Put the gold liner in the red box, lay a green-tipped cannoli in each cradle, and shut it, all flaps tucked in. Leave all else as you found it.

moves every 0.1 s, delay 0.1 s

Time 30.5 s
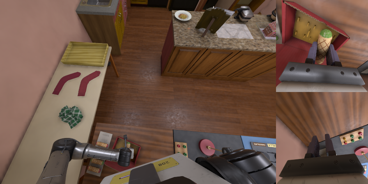C569 R530678166497600501535500594020e604650200 L483708208500600500599500488028e405642222

L514517484500516500500
L505509494500509500500
L501503498
hold
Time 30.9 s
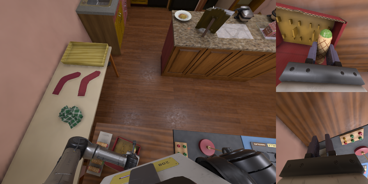C569 R530678166497600501535500594020e604650200 L490715200500600500593500464028e415647223

hold
L500509500
L500519500500499500500
L500526499
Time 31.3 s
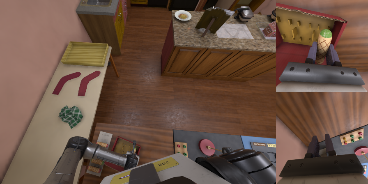C569 R530678166497600501535500594020e604650200 L490716200500600500593500464028e415647223

L500527500e504505488
L500524500e502506483
L499519500e501505486
L499514500
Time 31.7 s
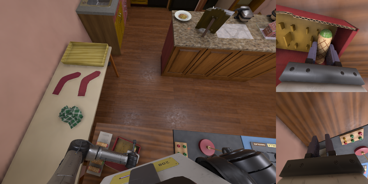C569 R525679163497600501537500593020e599650196 L486728197500600500593500464028e413651217

L500510501
L501507500
L500506500500500500505
L500504500
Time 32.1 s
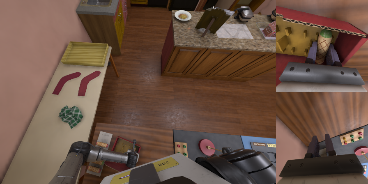C569 R525679163497600501537500593020e599650196 L485733198500600500593500464028e414652215

hold
hold
hold
hold
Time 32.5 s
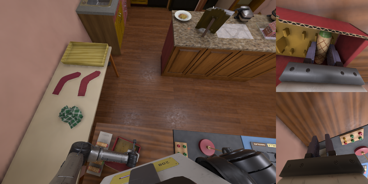C569 R525679163497600501537500593020e599650196 L485734198500600500593500464033e414652215

L500488500
L500476500500500500504
L499465500
L497462502500497500500
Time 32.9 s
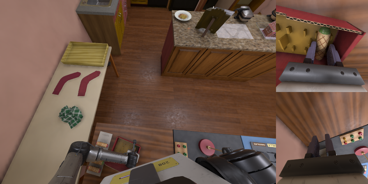C569 R525679163497600501537500593020e599650196 L485729197500600500593500464033e413651216

L489463508499491499500
L478468515499484499500
L466473522498479500500
L460477525498477500500
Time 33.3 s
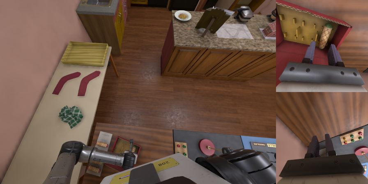C569 R525679163497600501537500593020e599650196 L481714201501600499597499475037e403646216

L456480527498476499500
L454481526499476499500
L452483523499475499500
L452485520498474499500
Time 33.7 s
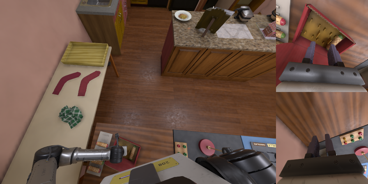C569 R525679163497600501537500593020e599650196 L464705212502600497600498509037e385634212

L451488514498473499500
L452491509498473499500
L452495501498473499500
L454499496498473499500
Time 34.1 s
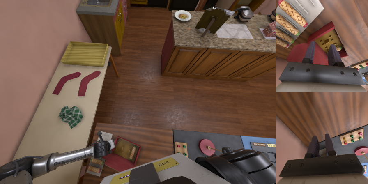C569 R525679163497600501537500593020e599650196 L443700218505600496589497546037e369618203

L455504487498473499500
L456509481498473499500
L459516474498474499500
L463524471498475500500
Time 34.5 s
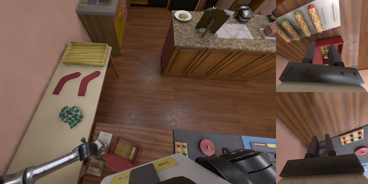C569 R525679163497600501537500593020e599650196 L424701214509599495564498577037e361605189

L470532471498478500500
L477537475499481499500
L487534483499487499500
L494527491499492500500
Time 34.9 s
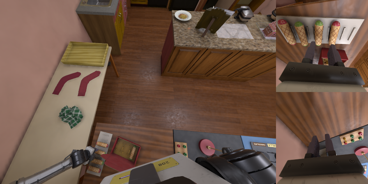C569 R525679163497600501537500593020e599650196 L411713203511599496536500593037e361603182

L499515498
hold
L500500500
hold
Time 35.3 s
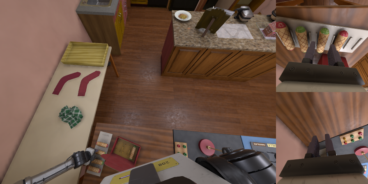C569 R525679163497600501537500593020e599650196 L409721201512599496529500596037e363607182

L501502500
L506509499
L511517497
L512522497
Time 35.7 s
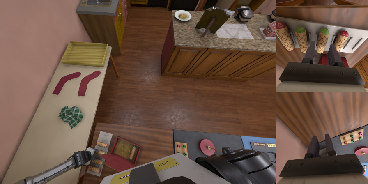C569 R525679163497600501537500593020e599650196 L410722200512599496529500596037e363609182

L508522498
L505518499
L502514499
L501508499
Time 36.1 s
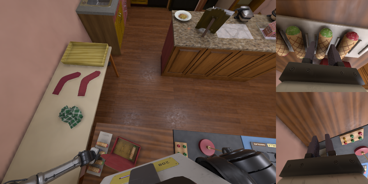C569 R525679163497600501537500593020e599650196 L414731199512599496529500596037e367617183

hold
hold
L500500500500500500497
hold
hold
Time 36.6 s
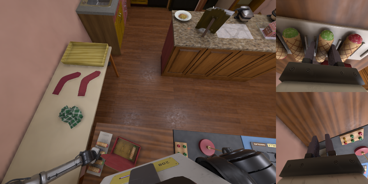C569 R525679163497600501537500593020e599650196 L414733199511599496529500596037e368618184

hold
L500500500500500500497
hold
L500500500500500500497
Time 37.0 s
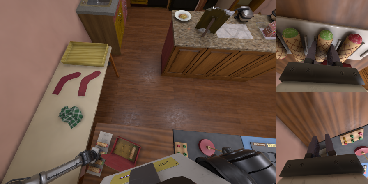C569 R525679163497600501537500593020e599650196 L414733199512599496529500596031e368618184

hold
hold
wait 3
L500489500
L499477501500502500500
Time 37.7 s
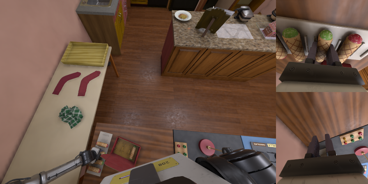C569 R525679163497600501537500593020e599650196 L414733199512599496529500596029e368618184

L493468504500510500500e485474503
L487464508500520500500
L483461516500525500500
L483461520500527500500
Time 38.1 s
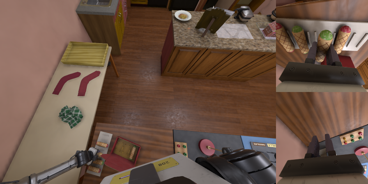C569 R525679163497600501537500593020e599650196 L412721201511599495543500590029e363609184

L486464525500527499500
L491468527500527500500
L497472528500527500500
L503477528500527500500
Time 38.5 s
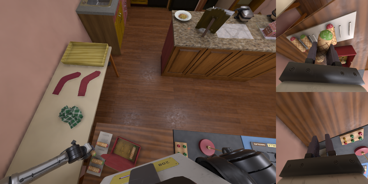C569 R525679163497600501537500593020e599650196 L406706211508599491574500568029e358597187

L510482526500527500500
L518486524500528500500
L527492520500528500500
L534496515500527500500
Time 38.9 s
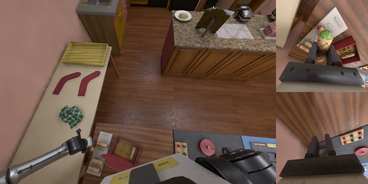C569 R525679163497600501537500593020e599650196 L410697222504599489594500534029e358596194

L542502508500526500500
L549507501500525500500e518530537
L551511494500522500500
L551512489500519500500
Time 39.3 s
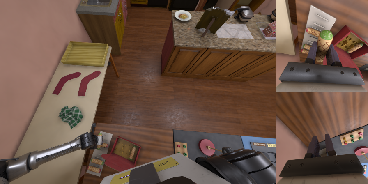C569 R525679163497600501537500593020e599650196 L427698225499599488600500496029e364606207

L550514483500516500500
L549516480500514499500
L547517478500511499500
L544517475500509500500
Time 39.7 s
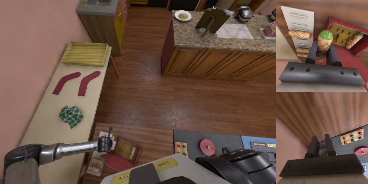C569 R525679163497600501537500593020e599650196 L448704219497599489596500471029e376622218

L543518473
L539519474
L530518478
L519515485
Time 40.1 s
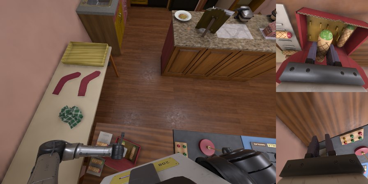C569 R525679163497600501537500593020e599650196 L465712208496599489593500464029e391637219

L509508492
hold
L500500500
hold
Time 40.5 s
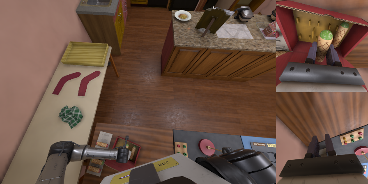C569 R525679163497600501537500593020e599650196 L471716203496599489593500464029e396642217

L500501501
L499509500
L499518500
L499526499
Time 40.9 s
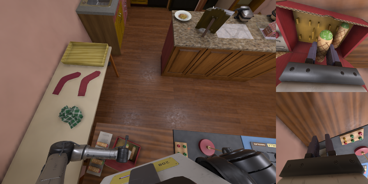C569 R525679163497600501537500593020e599650196 L470717204496599489593500464029e397642217

L500528500500501500500
L500524500
L500518500
L500513500
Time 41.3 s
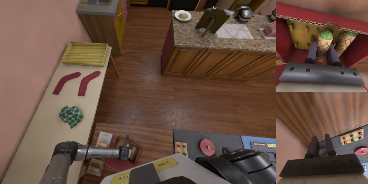C569 R525679163497600501537500593020e599650196 L470728203495599489593500463029e400644216

L500510500
L500507500
L499506500500500500504
L500504500
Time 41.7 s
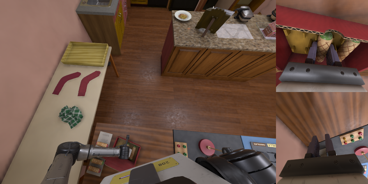C569 R525679163497600501537500593020e599650196 L470733203495599489593500463029e402646216

hold
hold
hold
hold
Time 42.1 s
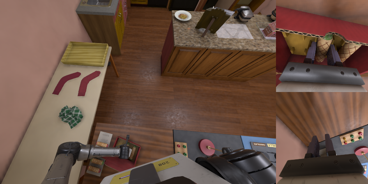C569 R525679163497600501537500593020e599650196 L470734203496599489593500463032e402646216

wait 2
L500488500
L500476501500500500505
L499465501500499500500
L497461502500496500500
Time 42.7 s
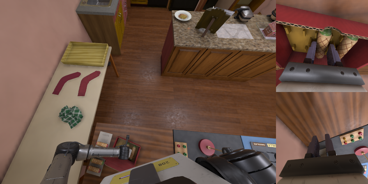C569 R525679163497600501537500593020e599650196 L470729203496599489593500463033e401645216

L490460509500489501500
L481463517501481501500
L470467522502476501500
L463470522502473501500
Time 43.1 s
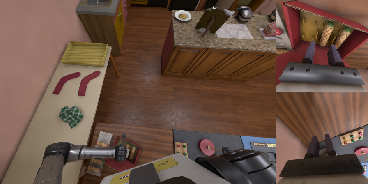C569 R525679163497600501537500593020e599650196 L467713207497599489597501477037e391639216

L458474521502473502500
L456478517502473502500
L455483510502473501500
L455488504502473501500
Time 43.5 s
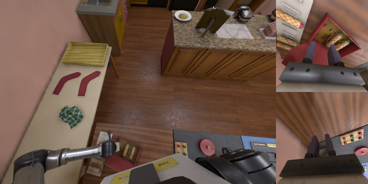C569 R525679163497600501537500593020e599650196 L450702216499600491599503515037e376626208

L456492497502473501500
L458496491502473501500
L459501483502473501500
L461506477502473501500
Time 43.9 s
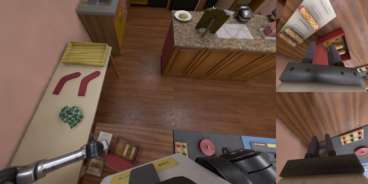C569 R525679163497600501537500593020e599650196 L434698216501600493588503548037e364612195

L464511469502473501500
L467515464502474501500
L473520459501475501500
L478525458501477501500
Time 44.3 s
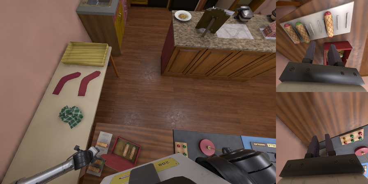C569 R525679163497600501537500593020e599650196 L416702204501600497559502581037e360601181

L484530460502478501500
L489533464502480501500
L495530475501486501500
L497524486500491501500
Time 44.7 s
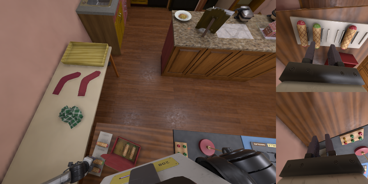C569 R525679163497600501537500593020e599650196 L409712189501600499533500594037e361602174

L499514495
L500505498500498500500
hold
hold
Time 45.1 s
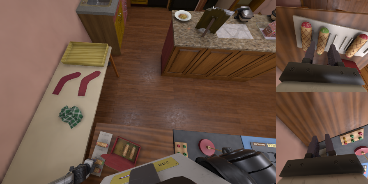C569 R525679163497600501537500593020e599650196 L408721183500600500522500598037e364607173

L505509499
L509519499
L510524499
L505523499
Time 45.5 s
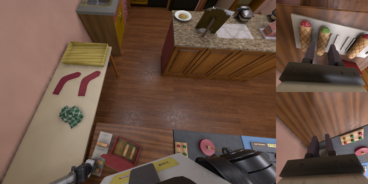C569 R525679163497600501537500593020e599650196 L410724183500600500522500598037e365610173

L502519499e507515506
L501514500
L500507501
hold
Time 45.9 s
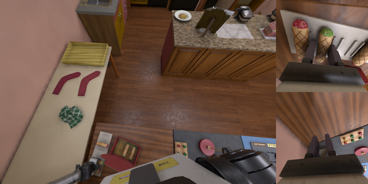C569 R530678166497600501535500594020e604650200 L416732184500600500520500598037e373616176

hold
L499500500500501500497
L499500500500501500496
hold
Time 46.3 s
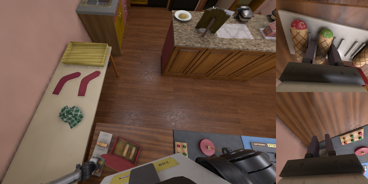C569 R530678166497600501535500594020e604650200 L416732184500600500521500598037e374616176

hold
L500500500500500500497
hold
L500500500500500500497
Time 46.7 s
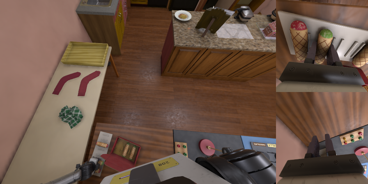C569 R530678166497600501535500594020e604650200 L416732184500600500521500598030e374616176

hold
hold
hold
L500489500
L499477502500501500500
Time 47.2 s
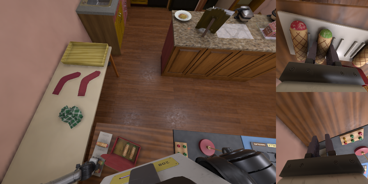C569 R530678166497600501535500594020e604650200 L416732184500600500521500598028e374616176

L494466510500508500500
L490462519500516500500
L490459529500520500500
L492459534500521500500
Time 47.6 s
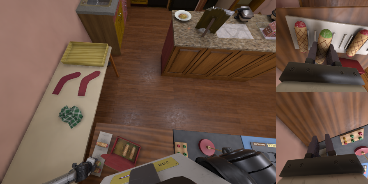C569 R530678166497600501535500594020e604650200 L414720188500600500532500595028e368607176

L497460539500522500500
L502462541500524500500
L510466541500526500500
L516471541500527500500
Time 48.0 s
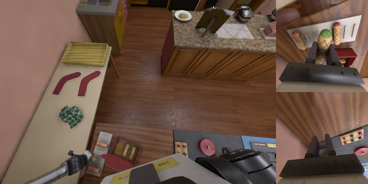C569 R530678166497600501535500594020e604650200 L412703203500600500560500580028e363596180

L524479538500527500500
L530487533500528500500
L536496525500528500500
L541503518500528499500e513529536
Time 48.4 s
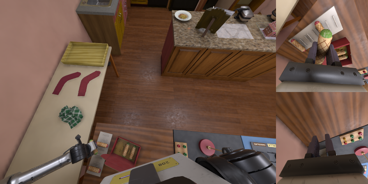C569 R530678166497600501535500594020e604650200 L420694218500600500584500555028e364599188

L544511509500527499500
L546517502500527500500
L546524491500527500500
L545527485501526500500
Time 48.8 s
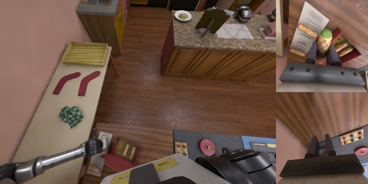C569 R525679163497600501537500593020e599650196 L435698222500600499599500511028e366613202

L540530478500524500500
L534531475500522500500
L523527478500518500500
L513519484500514499500
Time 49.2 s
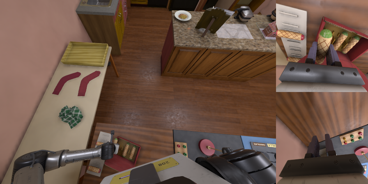C569 R525679163497600501537500593020e599650196 L452711214500600500597500475028e379629209

L505510493500508500500
hold
hold
L500499500
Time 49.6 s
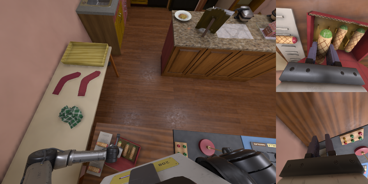C569 R525679163497600501537500593020e599650196 L456716210500600500593500463028e383633210

L500501500
L499509500
L498518500
L499525500
L500527500500501499500
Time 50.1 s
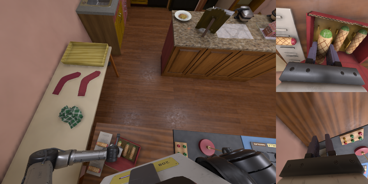C569 R525679163497600501537500593020e599650196 L455720210500600500593500463028e384634210

L500524500
L499518500500500500500
L500513500
L500510500
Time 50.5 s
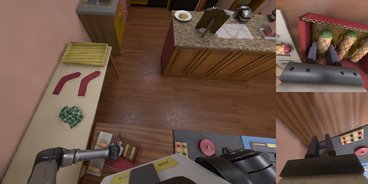C569 R525679163497600501537500593020e599650196 L455730210500600500593500462028e388637210

L500508500
L500506500500500500505
hold
L500501500
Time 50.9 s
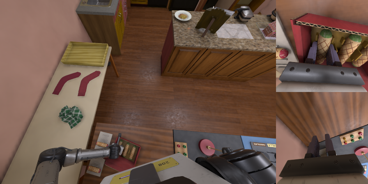C569 R525679163497600501537500593020e599650196 L455734209500600500593500462028e389639210

hold
hold
hold
R498500501 L500489500
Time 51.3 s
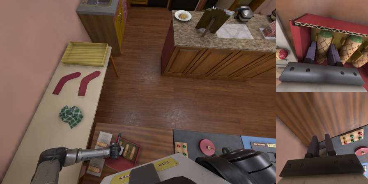C569 R525679163497600501537500593020e599650196 L455734209500600500593500462033e389639210

R495500502 L500476500500500500487
R492500502 L499466501500499500500
R491500503 L499460502499496500500
R490499503 L497456507496488500500
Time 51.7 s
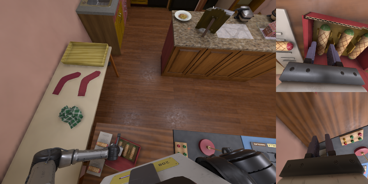C569 R523679164497600501537500593020e598651195 L455723210500600500593500464028e386636210

R489499504 L494455512493480501500
R487499505 L492456514490477503500
R485499506 L491457514488477503500
R484500506e484506501 L490459512488476504500
